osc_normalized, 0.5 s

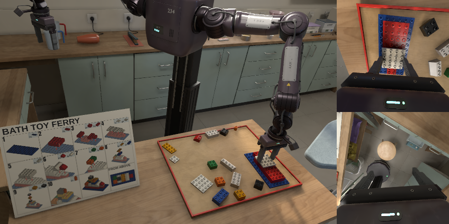R 511 -374 361, 0 1 -100, 0 -100 -1, 110. L 178 622 56, 0 1 -100, 81 -58 0, 57. Base. Camera 1053 685 779, -68 -46 -57, -60 79 8

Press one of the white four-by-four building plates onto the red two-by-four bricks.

[0.003, 0.003, 0.000, 0.003, 0.000, 0.000, -1.00, 0.003, 0.002, -0.027, 0.000, 0.000, 0.000, 0.08, 0.000, 0.000, 0.000]
